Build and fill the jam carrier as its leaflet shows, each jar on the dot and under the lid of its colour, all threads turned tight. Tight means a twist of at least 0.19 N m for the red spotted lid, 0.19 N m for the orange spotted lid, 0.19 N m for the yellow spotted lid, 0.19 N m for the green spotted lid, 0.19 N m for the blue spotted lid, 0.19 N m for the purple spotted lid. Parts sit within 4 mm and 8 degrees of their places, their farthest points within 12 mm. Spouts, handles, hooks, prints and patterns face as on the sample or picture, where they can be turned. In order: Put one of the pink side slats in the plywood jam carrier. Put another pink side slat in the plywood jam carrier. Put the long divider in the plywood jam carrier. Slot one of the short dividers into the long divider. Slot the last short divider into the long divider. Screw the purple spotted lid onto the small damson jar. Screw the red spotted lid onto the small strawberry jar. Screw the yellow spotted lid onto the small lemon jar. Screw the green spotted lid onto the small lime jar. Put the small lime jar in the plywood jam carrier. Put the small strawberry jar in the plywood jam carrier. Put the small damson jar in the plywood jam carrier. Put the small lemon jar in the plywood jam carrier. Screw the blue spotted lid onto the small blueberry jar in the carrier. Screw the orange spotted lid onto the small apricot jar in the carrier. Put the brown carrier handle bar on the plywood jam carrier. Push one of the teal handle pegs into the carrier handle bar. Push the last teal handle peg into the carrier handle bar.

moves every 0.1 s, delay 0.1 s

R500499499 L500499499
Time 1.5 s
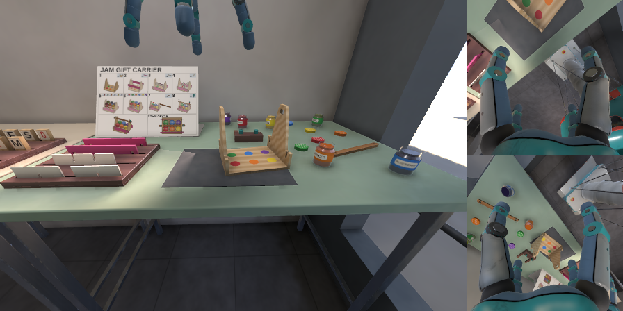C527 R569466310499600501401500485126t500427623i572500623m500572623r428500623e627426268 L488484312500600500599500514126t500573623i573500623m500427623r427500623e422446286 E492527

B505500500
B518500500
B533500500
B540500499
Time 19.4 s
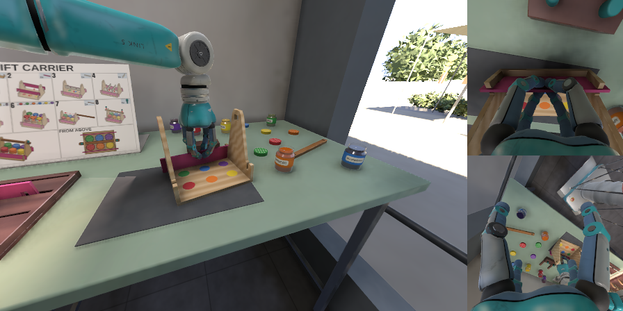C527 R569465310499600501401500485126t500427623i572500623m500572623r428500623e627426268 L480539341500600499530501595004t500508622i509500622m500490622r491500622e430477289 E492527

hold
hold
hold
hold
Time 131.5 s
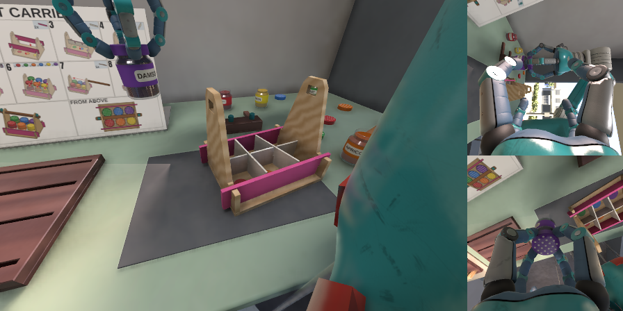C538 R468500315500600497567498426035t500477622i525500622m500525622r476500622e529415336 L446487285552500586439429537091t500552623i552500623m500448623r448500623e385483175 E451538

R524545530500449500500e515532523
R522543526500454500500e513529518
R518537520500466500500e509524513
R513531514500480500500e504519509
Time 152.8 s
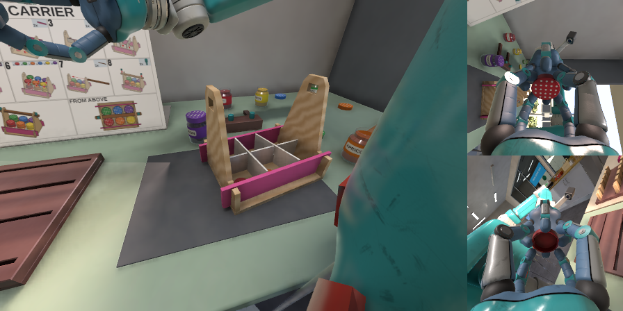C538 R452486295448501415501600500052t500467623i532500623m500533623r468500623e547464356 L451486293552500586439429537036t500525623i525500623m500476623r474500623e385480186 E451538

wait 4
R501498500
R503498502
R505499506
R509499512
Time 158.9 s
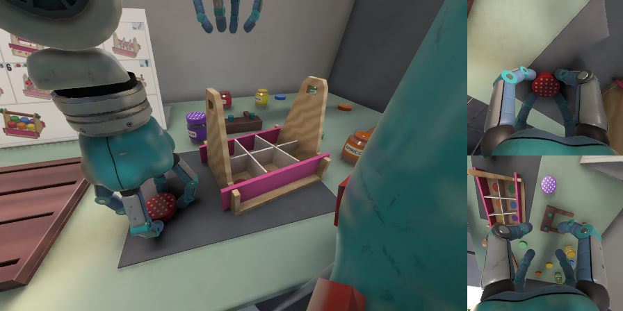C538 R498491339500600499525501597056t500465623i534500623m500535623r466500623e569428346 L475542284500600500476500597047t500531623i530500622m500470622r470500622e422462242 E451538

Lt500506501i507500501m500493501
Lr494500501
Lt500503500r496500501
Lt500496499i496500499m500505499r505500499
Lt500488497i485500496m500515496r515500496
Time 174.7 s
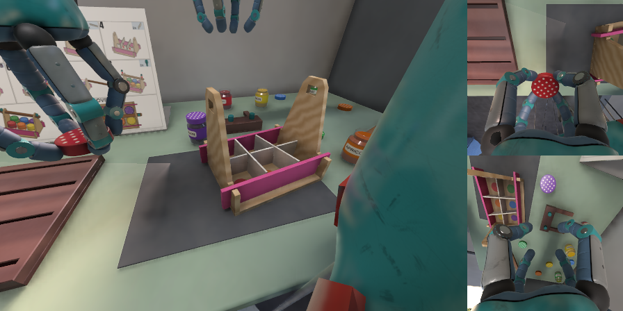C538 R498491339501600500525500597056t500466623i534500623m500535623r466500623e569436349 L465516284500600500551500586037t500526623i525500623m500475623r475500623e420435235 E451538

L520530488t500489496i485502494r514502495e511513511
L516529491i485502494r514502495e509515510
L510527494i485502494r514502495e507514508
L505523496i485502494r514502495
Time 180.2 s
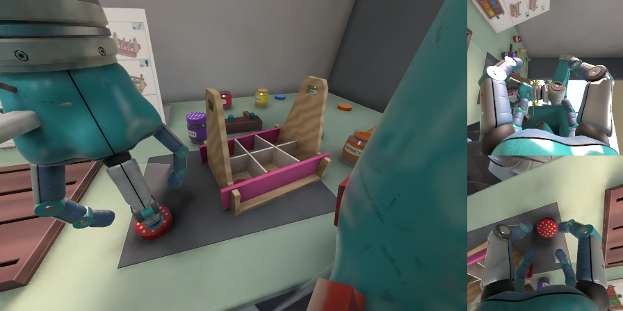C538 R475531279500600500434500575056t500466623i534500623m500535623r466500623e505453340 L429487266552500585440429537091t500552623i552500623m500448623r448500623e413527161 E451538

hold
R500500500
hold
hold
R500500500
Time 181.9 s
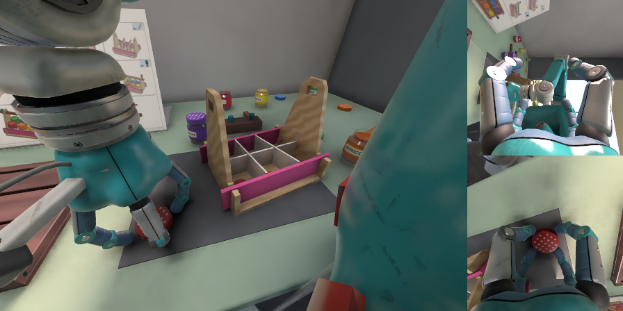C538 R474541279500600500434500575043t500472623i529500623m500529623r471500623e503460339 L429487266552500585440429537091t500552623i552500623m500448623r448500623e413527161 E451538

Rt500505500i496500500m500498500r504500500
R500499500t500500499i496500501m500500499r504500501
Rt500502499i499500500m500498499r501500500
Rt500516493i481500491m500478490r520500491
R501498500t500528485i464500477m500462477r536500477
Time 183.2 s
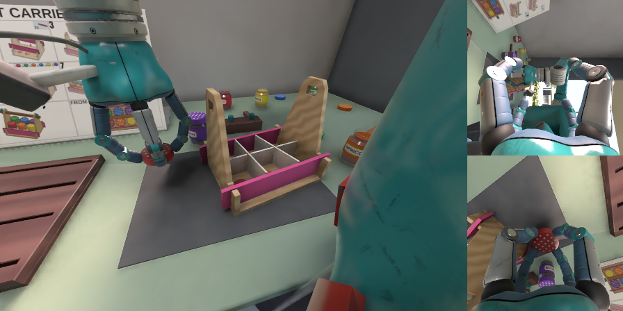C538 R473525304500600500455500589035t500477622i524500622m500525622r475500622e523449349 L429487266552500585440429537091t500552623i552500623m500448623r448500623e413527161 E451538

R504487561500523500500
R507489562501523500500e538494508
R510491561501523500500e534494505
R511491561501523500500e530495503
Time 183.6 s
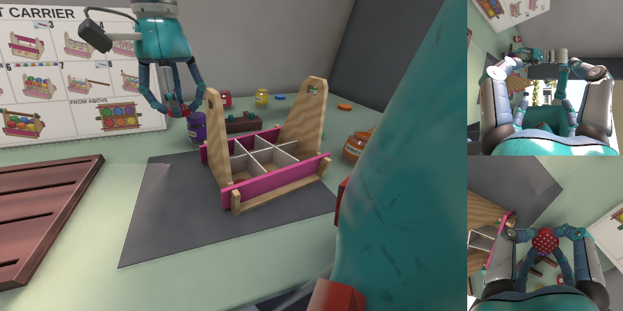C538 R475520331500600500489500599035t500477622i524500622m500525622r475500622e541446353 L429487266552500585440429537091t500552623i552500623m500448623r448500623e413527161 E451538

R514493561500522500500
R516494560500522500500
R518494559501523500500
R520495558501522500500
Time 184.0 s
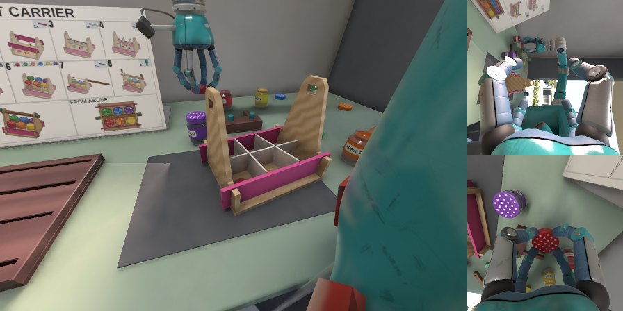C538 R481518354500600500519500598035t500477622i524500622m500525622r475500622e549445354 L429487266552500585440429537091t500552623i552500623m500448623r448500623e412527161 E451538

R522497555501520499500
R522499550501517499500
R519501539501513500500e506501500
R516503529501509500500
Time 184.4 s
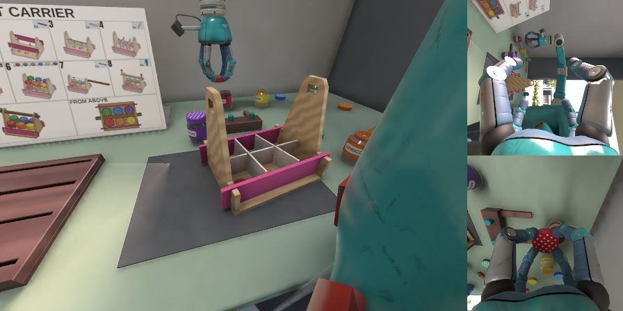C538 R490518377500600500545500589035t500477622i524500622m500525622r475500622e556447354 L429487266552500585440429537091t500552623i552500623m500448623r448500623e412527161 E451538

R509505516
R504508506500501500500
R501505500
hold
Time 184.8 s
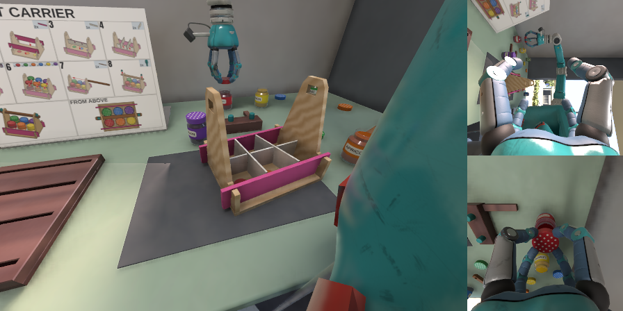C538 R493521383500600500551500586035t500477622i524500622m500525622r475500622e556449354 L429487266552500585440429537091t500552623i552500623m500448623r448500623e413527161 E451538

hold
hold
R500500500
R499503500500500499500
R499506500499500498500
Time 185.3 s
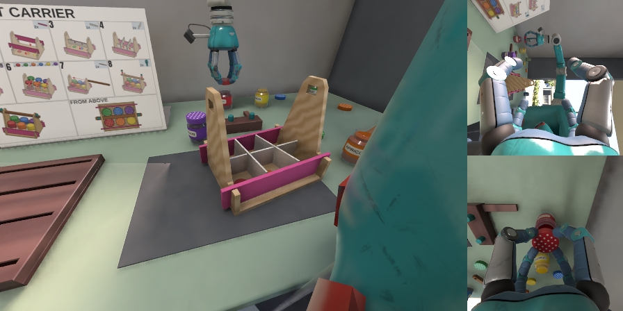C538 R493521383500600500551500586035t500477622i524500622m500525622r475500622e556449354 L429487266552500585440429537091t500552623i552500623m500448623r448500623e413527161 E451538

R499509500499500497500
R500510499
R500510499500501499500
R500508500500504499500
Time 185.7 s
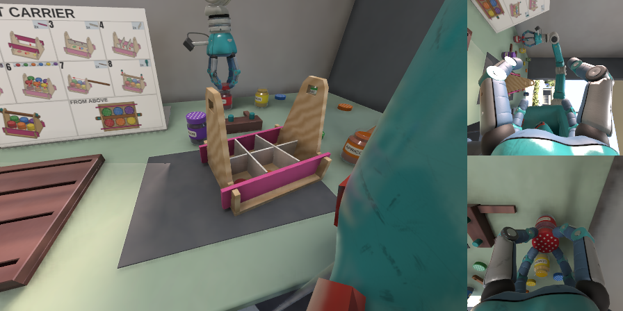C538 R493525384504600499551499586035t500477622i524500622m500525622r475500622e554451355 L429487266552500585440429537091t500552623i552500623m500448623r448500623e413527161 E451538

R501507500500509500500
R502506499500520500500
R503507499500531500500
R503508500500539500500
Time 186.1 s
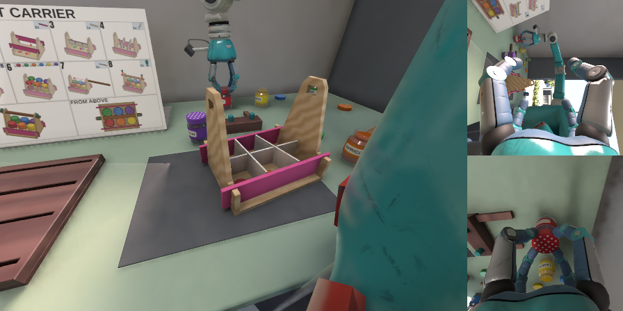C538 R492528384504600498564499577035t500477622i524500621m500525622r475500622e552452355 L429487266552500585440429536091t500552623i552500623m500448623r448500623e413527161 E451538

R503508500500545499500e499501500
R504508500500549499500e499499500
R504508500500550499500e500499500
R505508500500550499500
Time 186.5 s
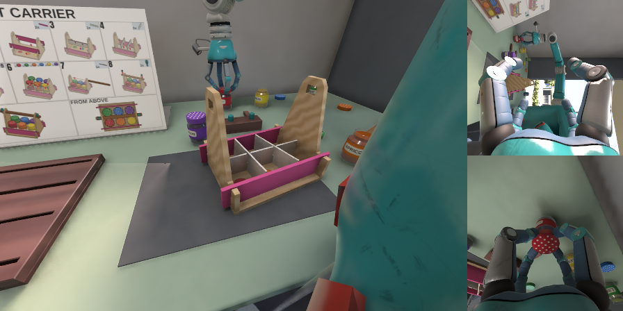C537 R492528384501600496597500524035t500477622i524500621m500526622r475500622e553451355 L429487266552500585440429536091t500552623i552500623m500448623r448500623e413527161 E451538

R505508499500550499500
R505508499500550499500t500532479r543501466
R504508499500550499500
R504508499500550499500
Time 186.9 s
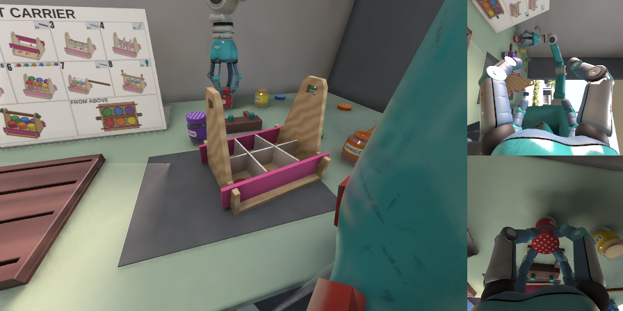C537 R493528384498600496588500452035t500477622i524500621m500525622r475500622e554450355 L429487266552500585440429536091t500552623i552500623m500448623r448500623e412527161 E451538

R504508499500549499500e501496499
R504507498499550499500e500495499
R504507498499550499500
R504507498500550499500
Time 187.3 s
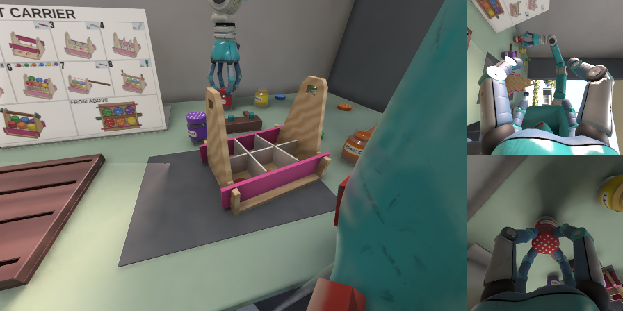C537 R493528384495600498531500405035t500477622i524500621m500525622r475500622e555448355 L429487266552500585440429536091t500552623i552500623m500448623r448500623e413527161 E451538

R503507498500550499500
R503507498499550499500
R502507498499550500500
R502507498500550499500e495495499
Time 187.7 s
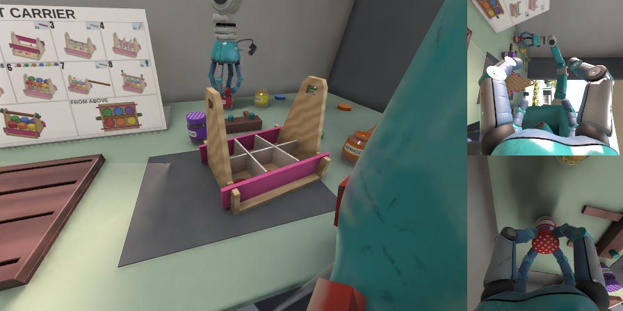C537 R493528384495600501459499409035t500477622i524500621m500525622r475500622e555446354 L429487266552500585440429536091t500552623i552500623m500448623r448500623e412527161 E451538

R502506498500550499500e493494499
R501506498500548499500
R501506498500544500500
R501506498500534500500
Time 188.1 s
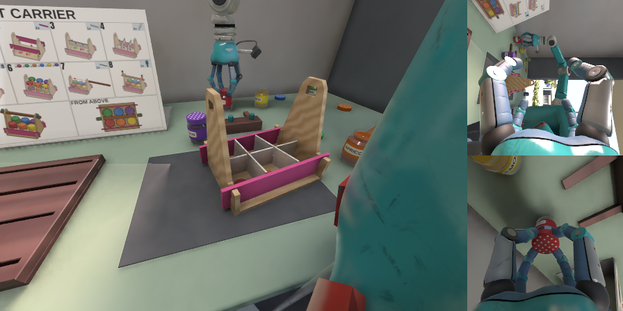C537 R493529383497600504409499460035t500477622i524500621m500525622r475500622e553444354 L429487266552500585440429536091t500552623i552500623m500448623r448500623e413527161 E451538

R502506499499523500500
R502506499499512499500
hold
hold
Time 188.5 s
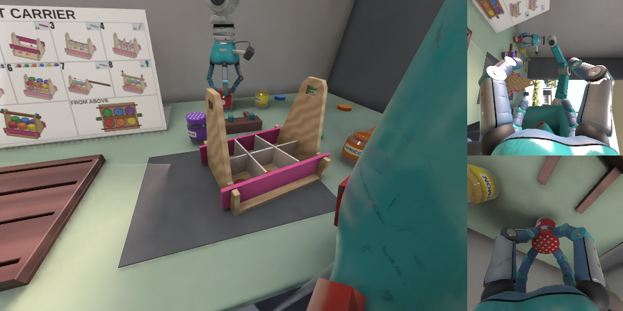C537 R493529383498600505400499495035t500477622i524500621m500525622r475500622e552443353 L429487266552500585440429536091t500552623i552500623m500448623r448500623e413527161 E451538

R502501499 L503499504
R502496498 L507499508
R499488495500497500500 L512498513
R495480489500493500500i459501468m499456466r543501467 L517498518
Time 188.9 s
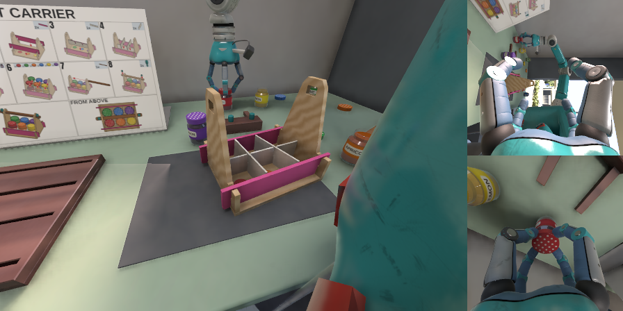C538 R494528382499600504400499495035t500477622i524500621m500526622r475500622e553442353 L430487268552500585440429537091t500552623i552500623m500448623r448500623e413527162 E451538

R490474478500484500500i459501468m499456466r543501467 L522498522
R487471470500475500500i459501468m499456466r543501466 L524499526
R484469464499465500500i459501468m499456466r543501466 L522498524
R482469460499456500500i459501468m499456466r543501466e498486495 L520499520
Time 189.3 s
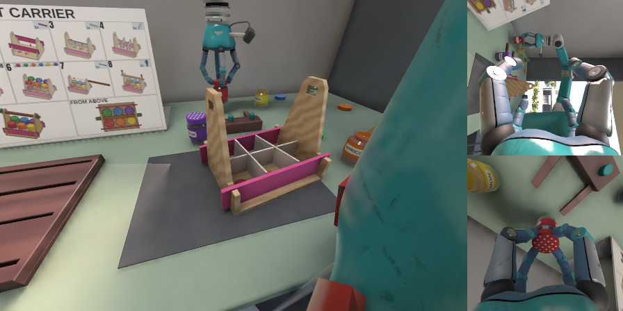C538 R490519374498600504404499473035t500477622i524500621m500526622r475500622e554438352 L439487277552500585440429537091t500552623i552500623m500448623r448500623e413528172 E451538

R481469458499450500500i459501468m499456466r543501466e495486495 L514499514
R481470458499447500500i459501468m499456466r543501466e492487495 L509499509
R480470458500446500500i459501468m499456466r543501466
R480471458500446501500i459501468m499456466r543501466
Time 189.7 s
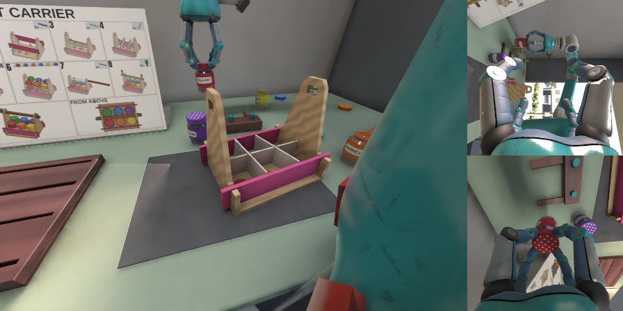C538 R482506356496600502446499416035t500477622i524500621m500526622r475500622e552432349 L445487285552500585440429537091t500552623i552500623m500448623r448500623e414528179 E451538

R481471458499446500500i459501468m499456466r543501466
R481472458499446500500i459501468m499456466r543501466
R480472457499446500500i459501468m499456466r543501466
R480473458500447500500i459502468m499456466r543501466e475490492
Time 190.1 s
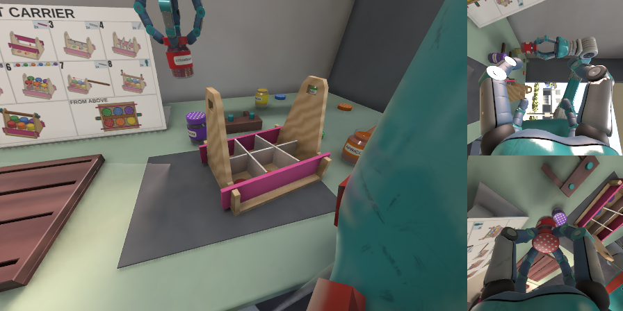C538 R473494338496600498526500403035t500477622i524500621m500526622r475500622e545428348 L445487285552500585440429537091t500552623i552500623m500448623r448500623e414528179 E451538

R480473458500446501500i459502468m499456466r543501466e472490490
R480473457499447501500i459502468m499456466r543502466
R480474457499452500500i459502468m499456466r543502466 L501498500
R479474456500458500500i459502468m499456466r543502466
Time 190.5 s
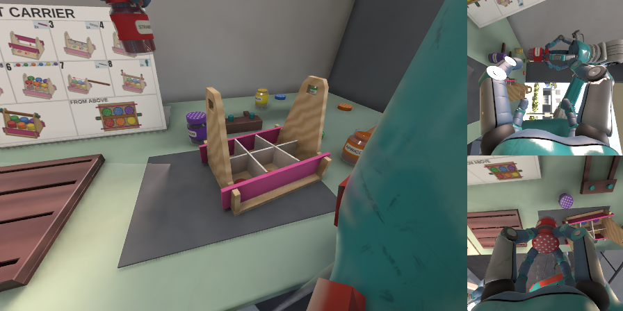C538 R463481317498600496592500460035t500477622i524500621m500526622r475500622e530424342 L445487285552500585440429537091t500552623i552500623m500448623r448500623e414528180 E451538

R479476456500468500500i459502468m499456466r543502466
R479479457499478500500i459502468m499456466r543502466
R479486461499489500500i459502468m499456466r543502466
R480493464500496501500i459502468m499456466r543502466e473493478
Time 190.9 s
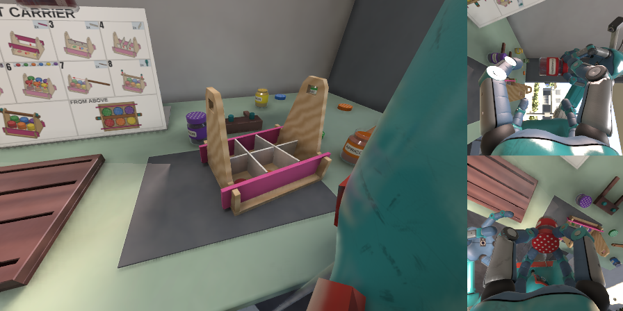C538 R455473300501600495600499500035t500477622i524500621m500526622r475500622e518422336 L446486285552500585440429537091t500552623i552500623m500448623r448500623e414528180 E451538

R484497470i459502468m499456466r543502466e478494480
R487498476500500500500i459502468m499456466r543502466e482497484 Lt500496500i496500500m500504500r504500500
R491498483i459502468m499456466r543502466 Lt500488500i488500500m500512500r512500500
R494499490i459502468m499456466r543502466 Lr512500500
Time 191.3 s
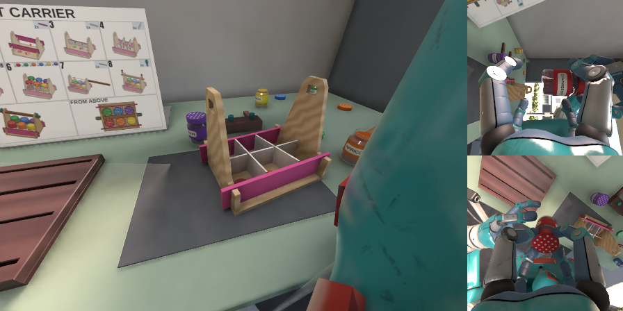C538 R447471286501600495600499504035t500477622i524500621m500526622r475500622e507419326 L446487285552500585440429537087t500550623i550500623m500450623r450500623e414528180 E451538

R498499495i459502468m499456466r543502466 Lt500492500i488500500m500512500r512500500
Ri459502468m499456466r543502466 Lt500492500i488500500m500512500r512500500
Ri459502468m499455466r543502466 Lt500488500i488500500m500512500r505500500
Ri459502468m499455465r543502466 Lt500497499i495500499m500505499r505500499
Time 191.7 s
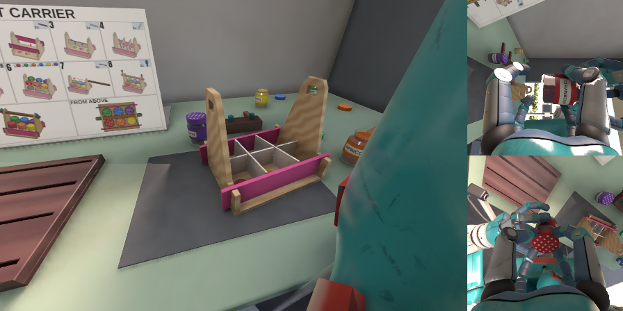C538 R446471284501600495600500504035t500477622i524500621m500526622r475500622e506420325 L446487285552500585440429537063t500539623i537500623m500463623r461500623e414528180 E451538

Ri459502468m499455465r543502466 Lt500485495i479500492m500521492r526500491
Ri459502468m499455465r543502466 Lt500473487i464500479m500536479r544500477
Ri459502468m499455465r543502466 Lt500467483i462500474m500538474r548500470
Ri459502468m499455465r543502466 Lt500467483i478500485m500523485
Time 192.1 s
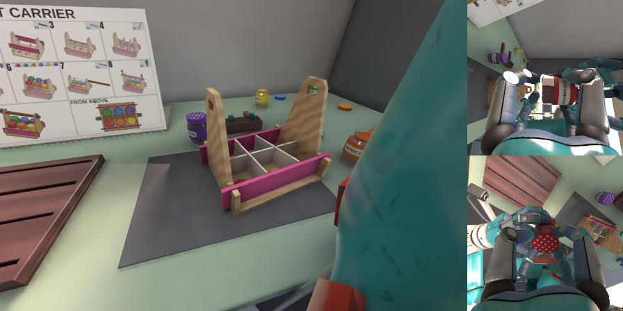C538 R445472284500600495600500504035t500477622i524500621m500526622r475500622e506420325 L446487285552500585440429537037t500534623i516500617m500484617r464500622e414528180 E451538

Ri459502468m499456465r543502466 Li481500487m500520487
R501498500500501500500i459502468m499456465r543502466 Li482500488m499519488r547500470
R501498500501506500500i459502468m499455465r543502466 Li481501488m499519488
R501498500501512500500i459502468m499455465r543502466
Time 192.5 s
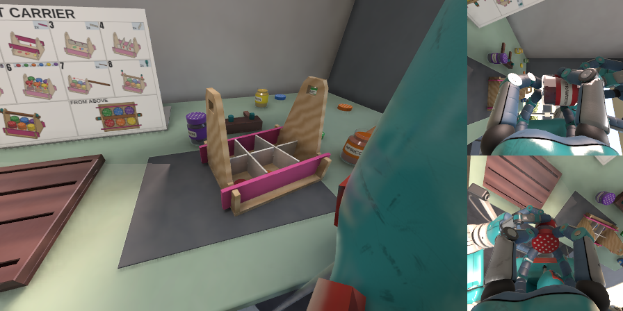C538 R445471284500600495600500503035t500477622i524500621m500525622r475500622e506420326 L446487285552500585440429537034t500534622i513500616m500486616r464500622e414528180 E451538

R501498500501520500500i459502468m499455465r543502466 Li481501487m499519487r547501470
R502498500500527500500i459502468m499455464r543502466 Li481501487m498519487r547501470
R502498500500530500500i459502468m499455464r543502466 Li481501487m498519487r547501470
R501498500501529500500i459502468m499455464r543502466 Li481502487m498519487r547501470
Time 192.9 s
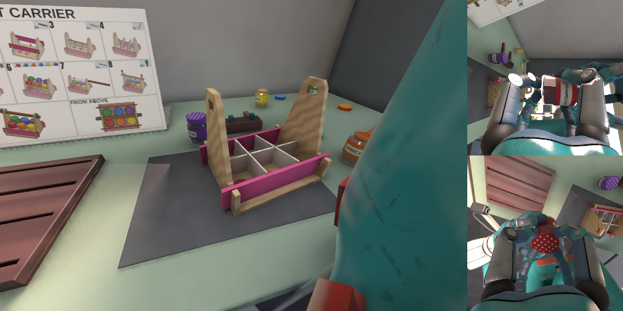C538 R446471284499600495597500475035t500477622i524500621m500525622r475500622e507418325 L446487285552500585440429537033t500534622i513500616m500487616r464500622e414528180 E451538

R501498500501528500500i459502468m499455464r543502466 Li481502487m498519488r547501470
R501498500501526500500i459502468m499455464r543502466 Li481502487m497518488r547502470
R501498500500525499500i459502468m499455464r543502466 Li481502487m497518488r547502471
R501498500500522499500i459502468m499455464r543502466e503491493 L500499499500499500500i481503486m497518487r547502470
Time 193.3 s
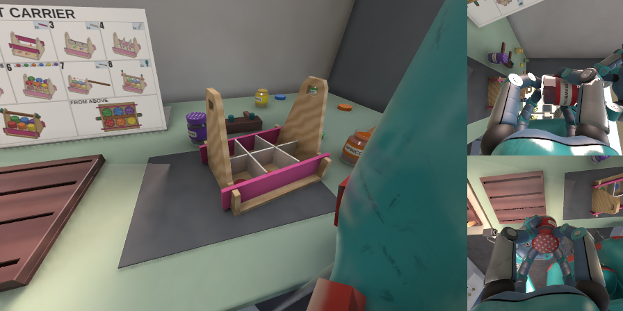C538 R445471284497600496579500439035t500477622i524500621m500526622r475500622e509414323 L446487285552500585440429537033t500534622i513500617m500487616r465500622e414528180 E451538

R501498500501517500500i459502468m499455464r543502466 Li481503486m497518488r547502470
R501497499501511500500t500531480i459502468m499455464r543502466 Li482503487m496518489r547502471
R501497500500507500500i459502468m499455463r543502466 Lt500467483i482503487m496518489r547502472
Ri459502468m499455464r543502466 Li482503487m496517489r547503472
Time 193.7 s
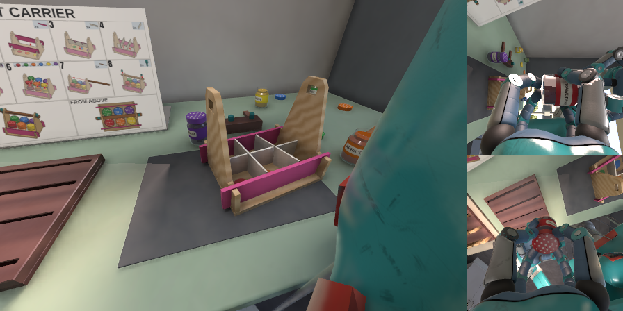C538 R446471284496600497563500422035t500477622i524500621m500526623r475500622e510411321 L446486285553500585440429538034t500534622i513500617m500487616r465500621e414528180 E451538

R501498500i459502468m499455464r543502466 Lt500468483i482503487m496517489r547503471
Ri459502468m499455464r543502466 Li482503487m496517489r547503471
Ri459502468m499455463r543502466 Lt500474489i486502491m498513493r538502482
R501498500500501500500i459502468m499455463r543502466 Lt500491498i495501498m499505498r515501497
R501498500500499500500i459502468m499455463r543502466 Lt500501500i501500500m500499500r500500501
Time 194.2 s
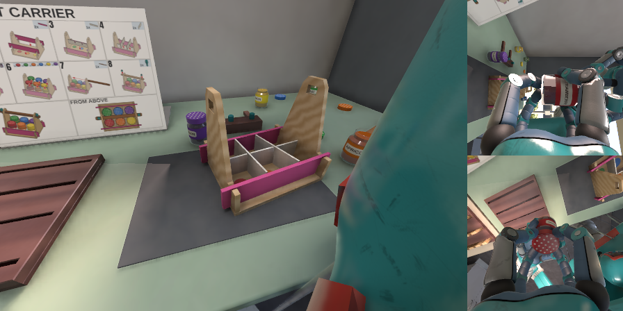C538 R446471284496600497562500421035t500477622i524500621m500526623r475500622e510411321 L446486285554501584441429538034t500534622i513500617m500487616r465500621e414528180 E451538

R501497499500498500500i459502468m499455464r543502466 Lt500502499i502500500m500498500r499500500
R501497499500497499500i459503468m499455464r543502466 Lt500502499i503500500m500497500r498500500
R501498499500497499500i459503468m499455464r543502466 Lt500503500i504500501m500496501r498500500
R501499499500498500500i459503468m499455464r543503466 Lt500512501i524500505m500477506r490500501
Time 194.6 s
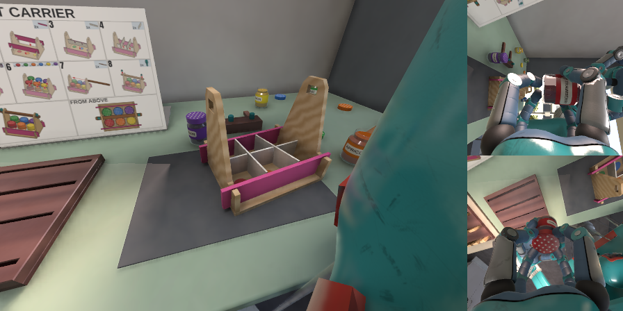C538 R446471284496600497565500424035t500478622i524500621m500526623r475500622e510412322 L446487285552500585440429537039t500538622i515500617m500485616r460500622e414528180 E451538

R501499499500498500500i459503468m499455464r543503466 Lt500517500i532500505m500468506r481500500
R502498500500498500500i459503468m499455464r543503466 L501498499t500512500i529500504m500471504r479500500
R504498505i459503468m499455464r543503466 Lt500504500i518500501m500482501r492500500
R508499512i459503468m499455464r543503466 Li509500500m500491500r503500500
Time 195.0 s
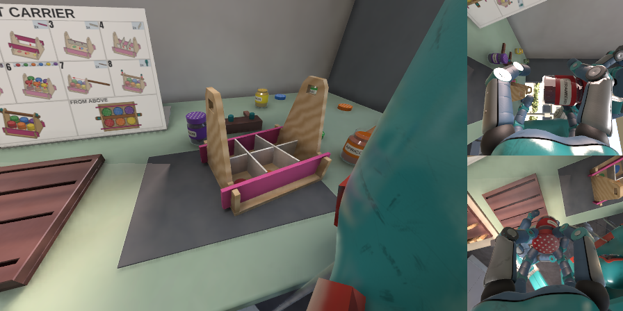C538 R446471284497600497568500427035t500478622i524500621m500526623r475500622e510412322 L445487285552500586440429536082t500553623i542500623m500458623r444500623e414528180 E451538

R513502522500498500500i459503468m499455463r543503466 Li505500500m500495500r507500500
R516507529500494500500i459503468m499455463r543503466
R515521534500483500500i459503468m499455463r543503466
R511536536500470500500i459503468m499455463r543503466
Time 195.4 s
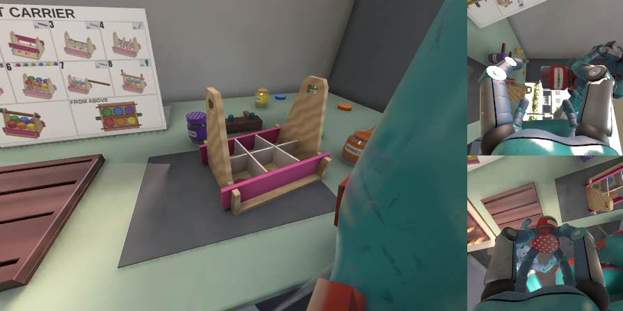C538 R450473293497600496571500429035t500478622i524500621m500526623r475500622e516414328 L445487285552500586440429536090t500552623i552500623m500448623r447500623e414528180 E451538

R506546536499460499500i459503468m499455463r543503466
R503551533499454499500i459503468m499455463r543503466
R502553529499452500500i459503468m499455463r543503466e499536518
R502554528499451500500i459503468m499455463r543503466
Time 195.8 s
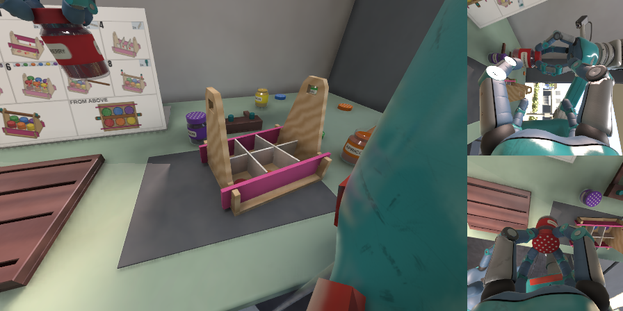C538 R453492309500600495597499478035t500478622i524500621m500526623r475500622e519429340 L446487285552500586440429537091t500552623i552500623m500448623r447500623e414528180 E451538

R501553526500452500500i459503468m499455463r543503466
R500551523500455500500t500530481i459503469m499455463r543503466
R500545517500466500500i459503469m499455463r543503466
R500536512500478500500i459503469m499455463r543503466
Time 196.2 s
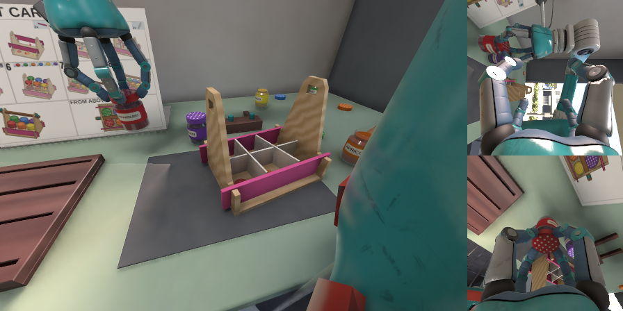C538 R453516321504600495589498546035t500478622i524500621m500526623r475500622e517445345 L446487285552500586440429537091t500552623i552500623m500448623r447500623e414528180 E451538

R500523506500489500500i459503469m499455463r543503466
R500513501i459503469m499455463r543503466
R500505499i459503469m499455463r543503466
Ri459503469m499455463r542503467
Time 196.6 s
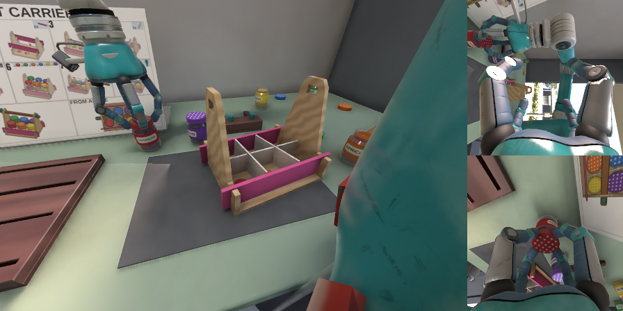C538 R453528324505600496577498563035t500478622i524500621m500526623r475500621e516452346 L446487285552500586440429537091t500552623i552500623m500448623r447500623e414528180 E451538

Ri459503468m499455463r542503466
Ri459503469m499455463r542503467
Rt500523487i466502479m499462475r535502478
R501500499t500508497i487501495m499485495r514501495
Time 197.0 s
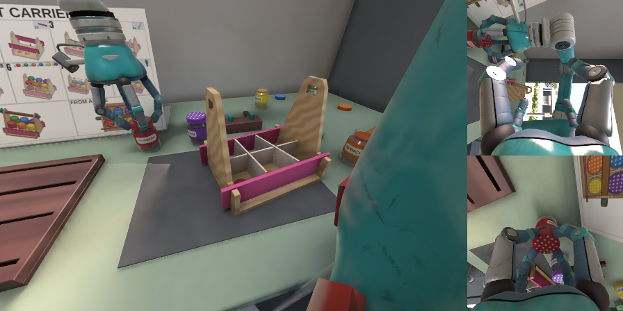C538 R453529324505600496577499563035t500478622i524500621m500526623r476500621e515452346 L446487285552500586440429536091t500552623i552500623m500448623r447500623e414528180 E451538

R500499500t500499500i500500501m500500501r500500501
Rt500498500i501500500m500501500r499500500
Rt500497500i502500500m500502500r498500500
Rt500497499i503500499m500503499r497500499
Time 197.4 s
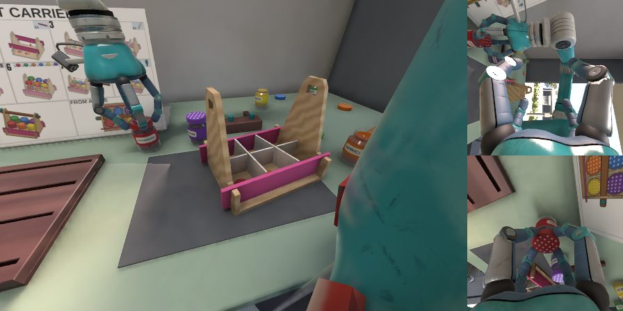C538 R453528324505600496577498563040t500475622i526500622m500529624r473500622e515452346 L446487285552500586440429536091t500552623i552500623m500448623r447500623e414528180 E451538

R501498499t500492500i508500500m500507499r492500500
R501492499t500492501i508500501m500505500r492500501
R502485500i505500501r495500501
R510482505500501501500r499500501
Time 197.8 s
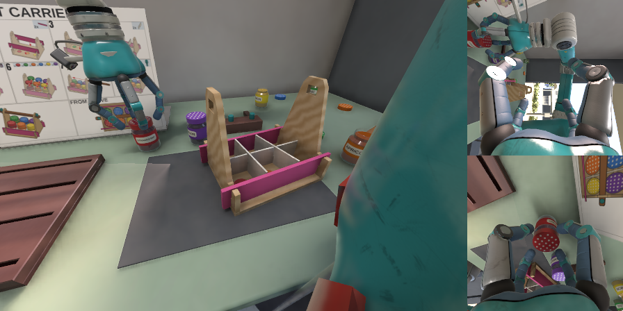C538 R453527324505600496577498563054t500467623i533500622m500534623r466500622e516452346 L446487285552500586440429537091t500552623i552500623m500448623r447500623e414528180 E451538

R520481510500502501500
R534484517500503500500e535484511
R546488523500504500500
R552492527501506500500
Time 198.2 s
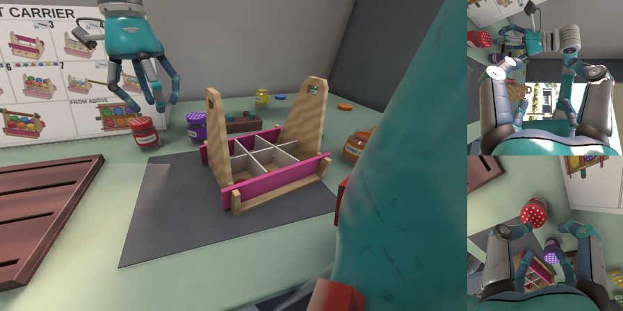C538 R464520330504600496579499561055t500466623i534500623m500535623r466500623e525446349 L446487285552500586440429536091t500552623i552500623m500448623r447500623e414528180 E451538

R555495529501508500500
R556497529500509500500
R555498528500509501500
R554499528501509501500
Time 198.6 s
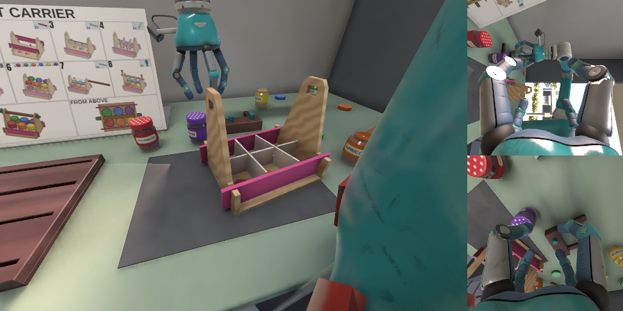C538 R487519343503600497586499551055t500466623i534500623m500535623r466500623e551444353 L446487285552500586440429537091t500552623i552500623m500448623r447500623e414528180 E451538

R555500528501510500500
R555500529501510500500
R555501529501509500500
R556502529501509500500
